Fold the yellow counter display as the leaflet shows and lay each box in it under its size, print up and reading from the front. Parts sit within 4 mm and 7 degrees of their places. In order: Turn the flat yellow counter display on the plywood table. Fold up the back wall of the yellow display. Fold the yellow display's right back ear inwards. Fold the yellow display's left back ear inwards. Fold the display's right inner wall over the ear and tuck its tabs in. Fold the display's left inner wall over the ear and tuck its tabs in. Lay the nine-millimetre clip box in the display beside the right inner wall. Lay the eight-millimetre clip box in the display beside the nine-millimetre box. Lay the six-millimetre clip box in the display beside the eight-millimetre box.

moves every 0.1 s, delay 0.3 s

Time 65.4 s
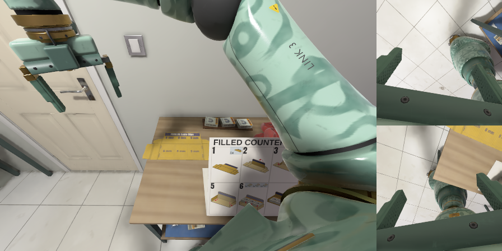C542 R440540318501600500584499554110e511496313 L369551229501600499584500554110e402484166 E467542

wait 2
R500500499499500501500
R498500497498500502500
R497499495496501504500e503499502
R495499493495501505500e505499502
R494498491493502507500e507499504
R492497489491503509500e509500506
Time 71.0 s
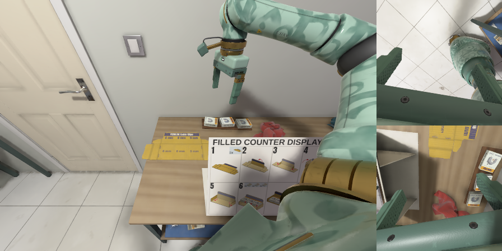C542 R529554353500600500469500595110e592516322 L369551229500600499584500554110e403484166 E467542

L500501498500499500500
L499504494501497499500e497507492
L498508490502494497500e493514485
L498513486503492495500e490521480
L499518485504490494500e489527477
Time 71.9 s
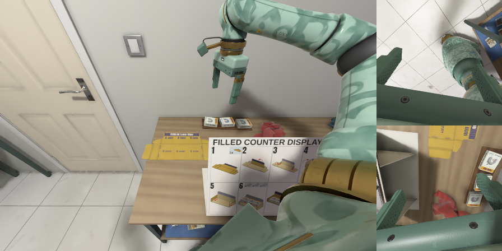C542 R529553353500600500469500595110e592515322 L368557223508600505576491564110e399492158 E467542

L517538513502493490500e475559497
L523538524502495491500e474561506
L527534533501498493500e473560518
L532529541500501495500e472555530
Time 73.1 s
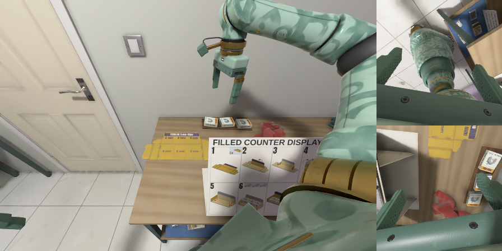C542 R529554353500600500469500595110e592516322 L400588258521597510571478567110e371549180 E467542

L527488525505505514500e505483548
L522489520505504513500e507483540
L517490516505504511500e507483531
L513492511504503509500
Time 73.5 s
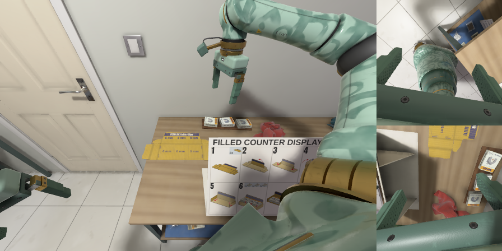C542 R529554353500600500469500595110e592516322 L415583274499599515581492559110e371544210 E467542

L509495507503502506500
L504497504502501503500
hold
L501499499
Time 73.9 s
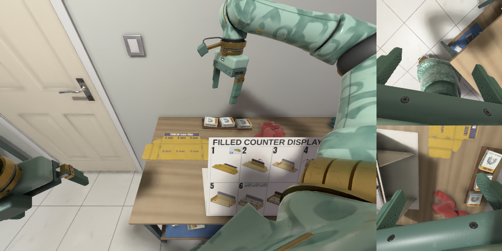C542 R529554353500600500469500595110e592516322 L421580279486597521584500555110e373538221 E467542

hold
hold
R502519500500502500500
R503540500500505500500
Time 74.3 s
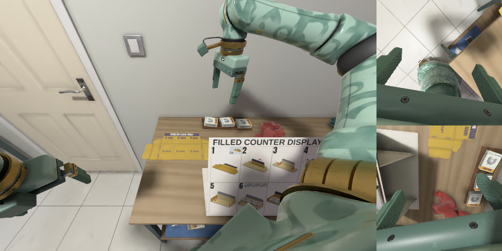C542 R529553353500600500469500595110e592516322 L421579280486597522584500555110e374538222 E467542

R504558500499507500500 L500500500
R505565500500508500500
R505571500500509500500
R505570500500509501500
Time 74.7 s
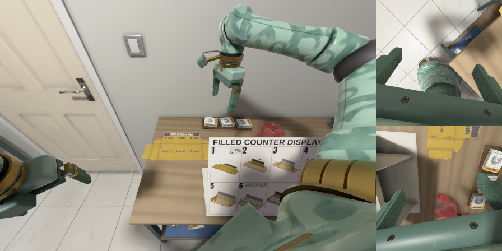C542 R529564353500600500473500596110e594520323 L421580280486597522584500555110e374538222 E467542

R505570500500508501500
R505570500501508500500
R506570500501509500500
R505568500500509501500e491515507
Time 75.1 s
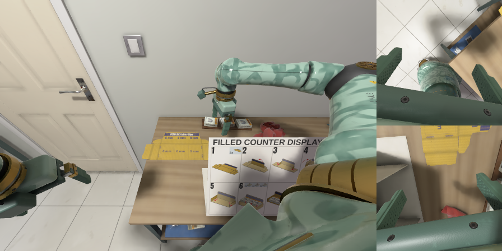C542 R531597353500600499487501599110e597533323 L421580280486597522584500555110e374538222 E467542

R504559500500507501500
R503545501501505500500
R502524500
R501508500
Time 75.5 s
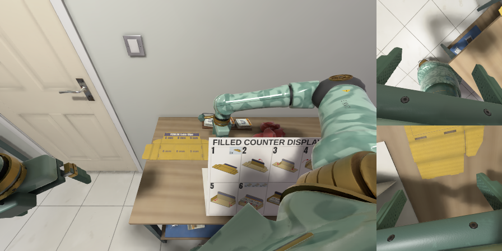C542 R533625353500600499499501600110e593540326 L421580280486597522584500555110e374538222 E467542

hold
hold
hold
hold
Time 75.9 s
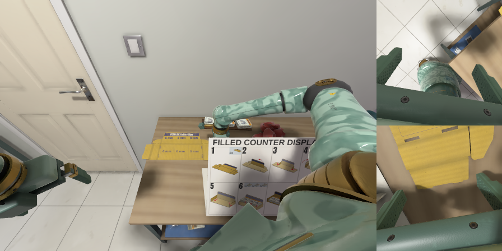C542 R534631353500600500501500600110e592542327 L421580280486597522584500555110e374538222 E467542

R500508501
R500516502
R500519502
R500515501
R500510499
R500507499
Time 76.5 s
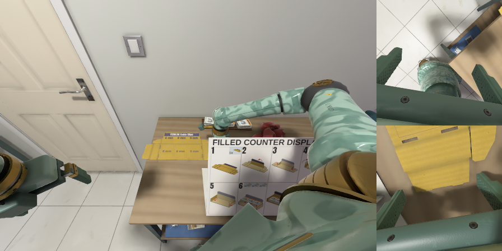C542 R534636354500600500501500600110e590544329 L421580280486597522584500555110e374538222 E467542

hold
hold
hold
R500501500500500500487
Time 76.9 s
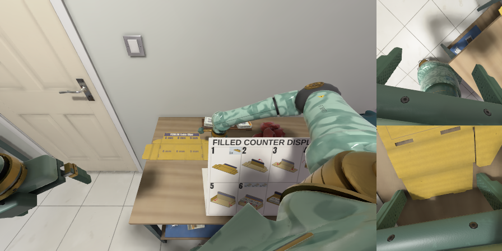C542 R534640354500600500501500600109e588545329 L421580280486597522584500555110e374538222 E467542

hold
hold
hold
hold
hold
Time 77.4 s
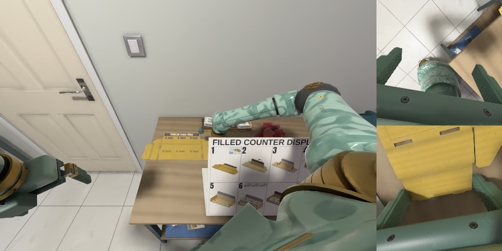C542 R534640354500600500501500600098e588545329 L421580280486597522584500555110e374538222 E467542

R500501500500499500500
R498501500500496500500
R494501501500491500500
R490501501500487500500
R487500501499484500500
R484500501499483501500e487499507
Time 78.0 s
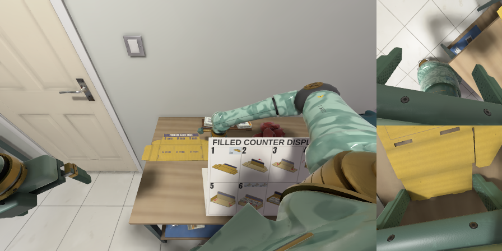C542 R533640355500600500495500600098e588545330 L421580280486597522584500555110e374538222 E467542

R482500501500482501500
R479499500500482500500
R481499501500483499500
R485499500500487500500
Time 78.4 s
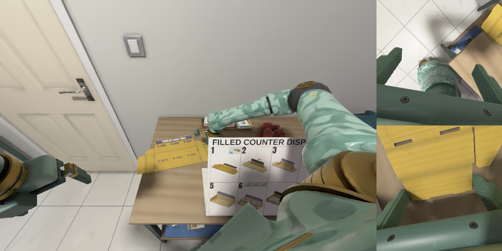C541 R528640355499600499475500597098e584545332 L421580280486597522584500555110e373538222 E467542

R490500499500492501500
R496500499500496500500
hold
hold
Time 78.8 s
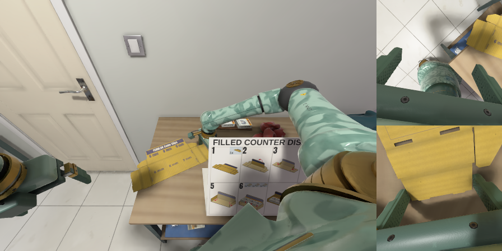C542 R520639355500600500454500589098e578546334 L421580280486597522584500555110e374538222 E467542

hold
hold
hold
R501499500
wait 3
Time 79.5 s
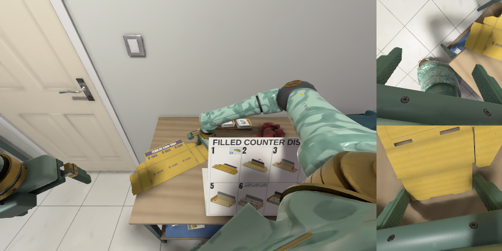C542 R520639355500600500453500588098e578546334 L421580280486597522584500555110e374538222 E467542

R500499500500500500511 L510507507501501501460
R500497500 L521516516503501502500
R500488500 L530524525505501503500
R498478500 L536528529506502503500
R482477501 L539529530506502503500e527525543
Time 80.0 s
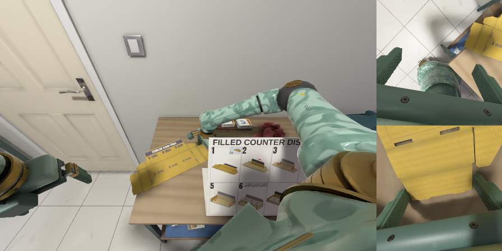C542 R521639355500600500453500588109e578546334 L422581281486596522584500554108e374538224 E467542

R464482503499500500500 L540530531506502503500e531528541
R447483505498500499500 L539531532506502503500e534528538
R438480506498500499500 L539531532507502503500e536527533
R434478506498500499500 L541531531507502503500e539529530
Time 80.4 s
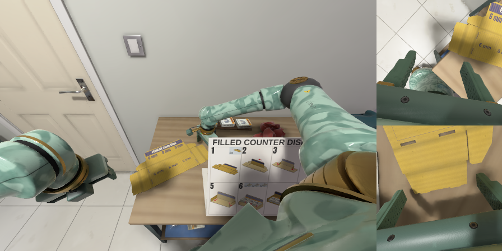C542 R518632355500600500453500588109e577543334 L436592292482594529585500552070e383545240 E467542

R436479506 L540530531507502503500e540528525
R441485505499500500500 L540532531506503503500e542529521
R448492504499500500500 L538533530506503503500
R457507503 L536535528506502503500
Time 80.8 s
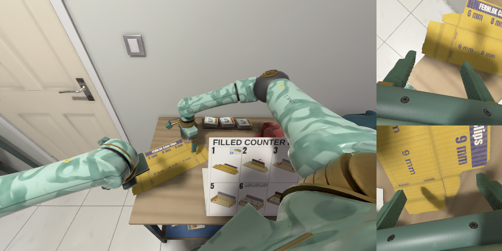C542 R494624358501600497453504588109e556540339 L453604305478590537587500550070e398556255 E467542

R463519503500500500500 L534535526506502503500
R469527503500500500500 L528530521505502502500
R474527502500501500500 L520523515504502501500
R485518501 L510512508
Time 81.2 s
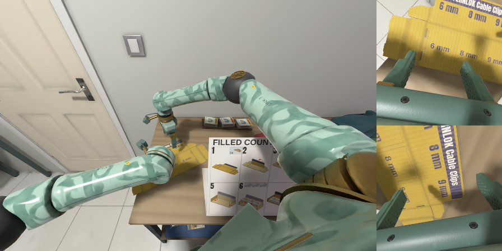C542 R470623360502600495453506588109e530544337 L470620319475585546588501547070e420570263 E467542

hold
hold
hold
hold
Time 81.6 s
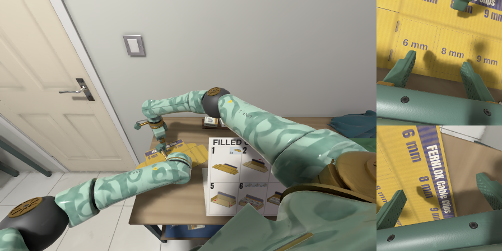C542 R461631361503600494454507589109e520551333 L477628325474583550589500546070e427573264 E467542

hold
R501506500500500500460 L499509502502500501500
R501513500500500500460 L498517504503500502500
R500516499500499500460e493508496 L498521503
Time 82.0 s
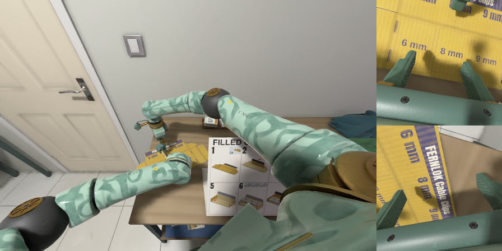C542 R461631361502600494454506589109e520551333 L477628325475583550589500545070e427573264 E467542

R500514499500500500463 L499518502
R501511498500500500500 L499516501501500500500
R502508498 L498512502
R502503497 L498506502
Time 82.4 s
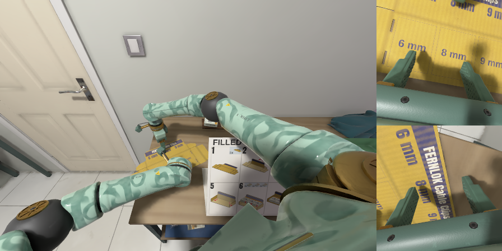C542 R461636361503600494453506588053e518554332 L476635326473581552589500546070e429577263 E467542

R502501496
R502501496
R502501496
R502501496
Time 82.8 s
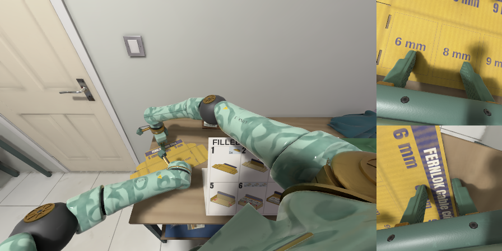C541 R462639360502600495454506588040e519555333 L476638327473580553589500546070e429578263 E467542

L498506502
hold
hold
R502498496
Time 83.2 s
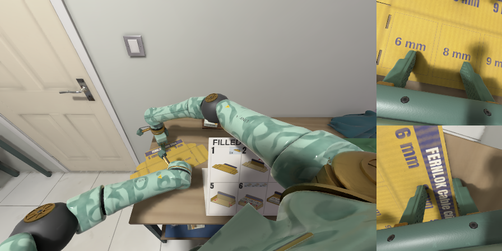C542 R462639360502600495454505589041e520555333 L476637327473581552589500546070e430578263 E467542

R502496497
R501496499
R500499501497500499500
R499503501
R500505500498500499500
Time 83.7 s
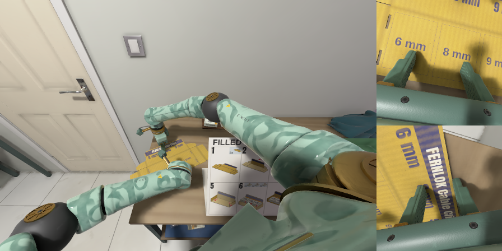C541 R462638360502600496454505589041e520554333 L476637327473581552589501546070e430578263 E467542

R501503497499500499500
R503501495
R503499495
R502498495
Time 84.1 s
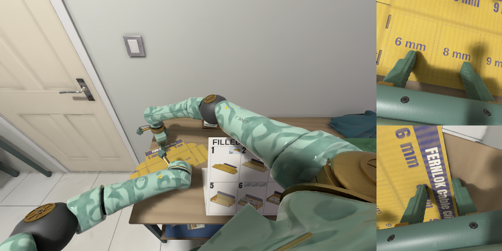C541 R462639360503600493454507588040e519556332 L476637327473581552589501546070e430578263 E467542

R501497496
R501496496 L498506502
R501494496
R502493495
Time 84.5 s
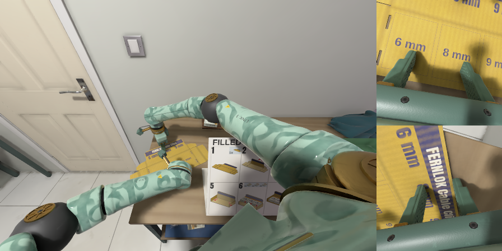C541 R462638360503600494454507589041e520554333 L476637327473581552589501546070e430578263 E467542

R502491494
R503489493
R503487492497499499500
R504486490496499498500
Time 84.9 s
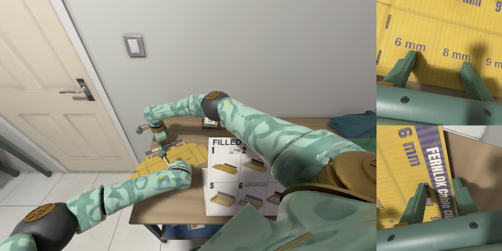C541 R462635359503600494454506589041e521552334 L476637327473581552589501546070e430578263 E467542

R505485488495500497500
R506484486493500497500
R508484483491499496500e501489502
R510485481489499495500
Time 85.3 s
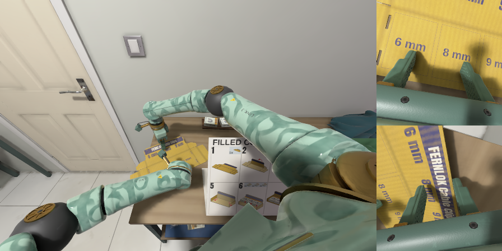C541 R463630358503600493454507588041e523549335 L476638327473581552589501546070e430578263 E467542

R514485480489500494500
R518484482489500494500
R523489480489500494500
R527494480490500495500
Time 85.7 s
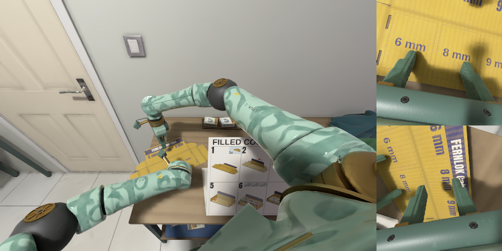C541 R466622351509598482454520587039e525543337 L476637327473581553589501546070e430578263 E467542

R529502481493500496500
R530509483496500498500
R528517485
R523518489e519504503
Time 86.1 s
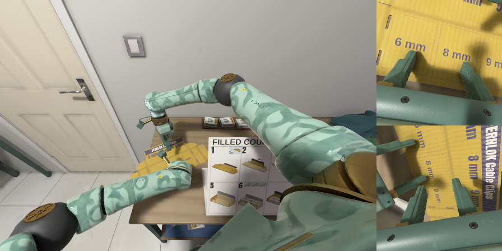C541 R475618344515594470456533584039e530542338 L476637327473581553589501546070e430578263 E467542

R514507497501500500500
R507490506503500501500
R504472516507500504500
R504463520510500505500
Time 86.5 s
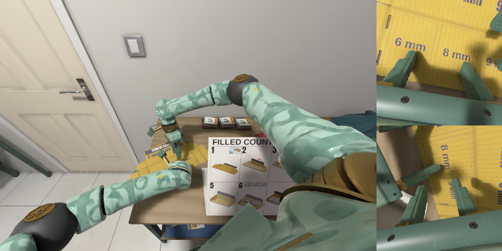C541 R487624337517593467457537582039e541542340 L476637327473581553589501546070e429578263 E467542

R502473514507500504500
R500490506
hold
hold
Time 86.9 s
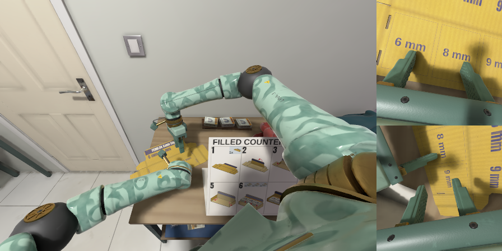C541 R488615342512596476455527585039e547536340 L476637327473581553589501546070e429578263 E467542

hold
hold
hold
R499501501
hold
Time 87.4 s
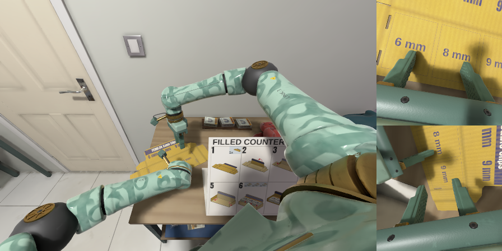C541 R489612343511597478455524586039e549534340 L476637327473581553589501546070e429578263 E467542

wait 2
R487506515501500500500
R473512529503500501500
R464516536503500502500
R463517537503501502500
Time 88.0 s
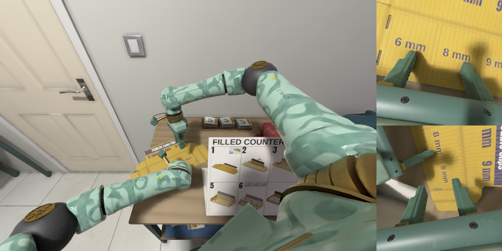C541 R488612343511597478455524586039e548535340 L476637327473581553589501546070e429578263 E467542

R467520533504501502500
R474524525504500502500
R482530515503500502500
R489535508e477522488
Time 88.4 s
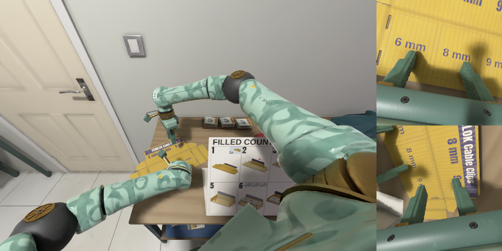C541 R474618358509598482455520587039e529544337 L476637327473581553589501546070e429578263 E467542

R494532503502500501500
R498523500
R501515498
R502509497
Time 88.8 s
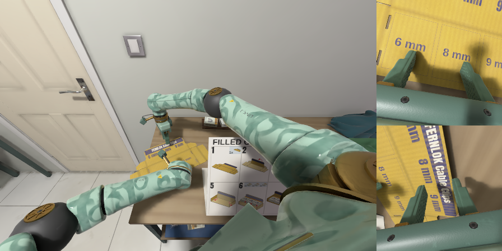C541 R468631364507599484455517588039e519553333 L476637327473581553589501546070e430578263 E467542

R503505496
R503501495
R502498497
R502496497
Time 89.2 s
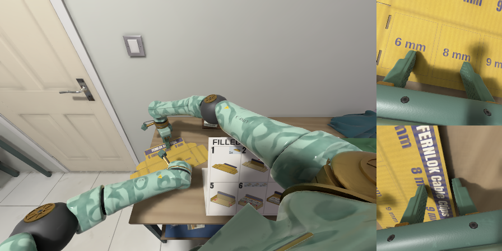C541 R468637363507599486455516588039e520555333 L476637327473581553589501546070e430578263 E467542

R502493496
R503490495
R503488494
R504487493
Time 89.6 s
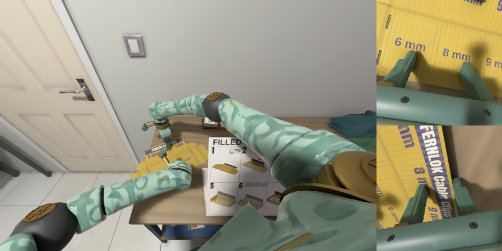C541 R468635362506599487455515588040e522553334 L476637327473581552589501546070e430578263 E467542

R505486491
R506484489
R507484487496500498500
R508483484494500496500
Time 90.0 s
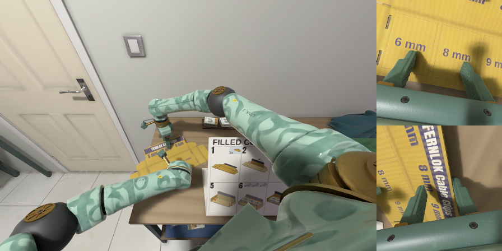C541 R469629360506599487455515588040e526548336 L476637327473581553589501546070e430578263 E467542

R510484481491500495500
R512485478489500495500
R513489475489500495500e505492502
R514495474491500495500e506494502
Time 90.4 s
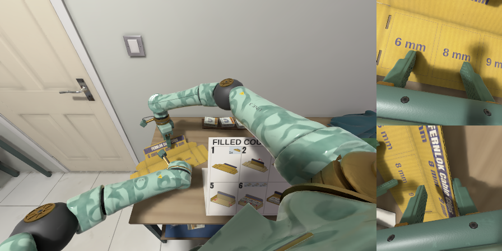C541 R472622354510598482455521587040e530544338 L476637327473581553589501546070e430578263 E467542

R517503476493500497500e513497503
R521510478496500498500
R523517483
R522518488
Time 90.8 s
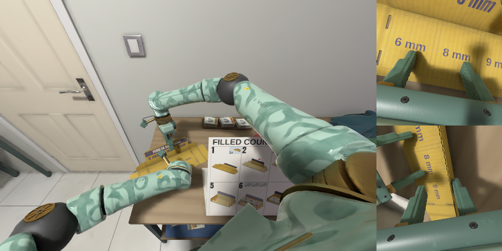C541 R477618345515594470457534584040e532541338 L476637327473581553589501546070e430578263 E467542

R515507497501500500500
R508490505503500502500
R504471515507500504500
R504463519509500505500
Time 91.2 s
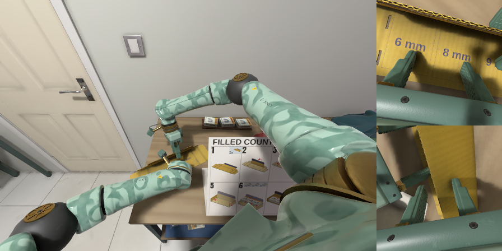C541 R486624337516593467458537583039e540543340 L476637327473581553589500546070e429578263 E467542

R503473514507500503500
R501490506
hold
R499500501500500500500
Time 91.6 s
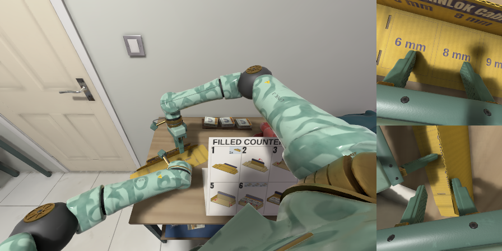C541 R488615342512596476456527586039e548536340 L476637327473581553589500545070e429578263 E467542

hold
hold
R507503515503500504460
R514506529506500509500
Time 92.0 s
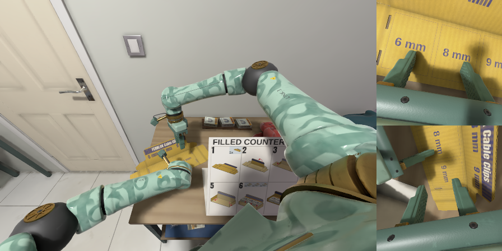C541 R489612343511597478456525586039e549534340 L476637327473581553589501545070e430578263 E467542

R519507537507501512500
R520507539507501512500
R518509539508501512500
R517514537508501511500e527510494
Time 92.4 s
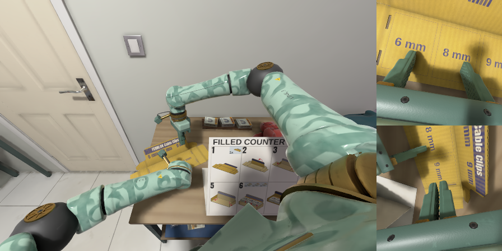C541 R492613350503599483454516588000e558537340 L476637327473581553589501545070e429578263 E467542

R514521533508502511500
R511527530508502511500
R506534519508502509500
R502536508507502507500
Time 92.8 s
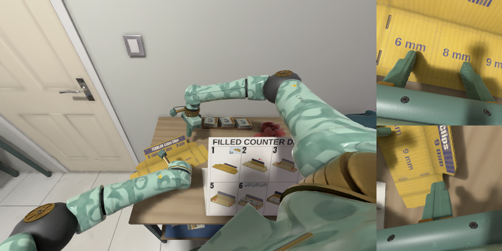C541 R500618366486599494455499589000e569542338 L476637327473581553589500545070e429578263 E467542

R501531498505501504500
R503523493502501502500
R506514485
R509507478
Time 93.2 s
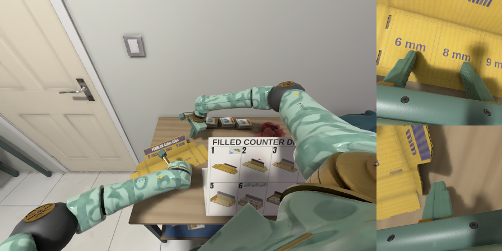C541 R502631372475597505458485589000e573550336 L476637327473581553589501545070e429578263 E467542

R511502472
R510502469e517494494
R504501471
R496500475
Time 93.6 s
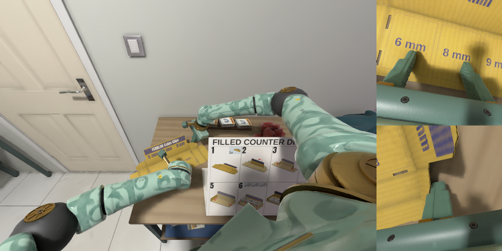C541 R505636366474596506459483589000e579550334 L476637327473581553589501545070e429578263 E467542

R488500480
R481500484
R478500490
R479500495
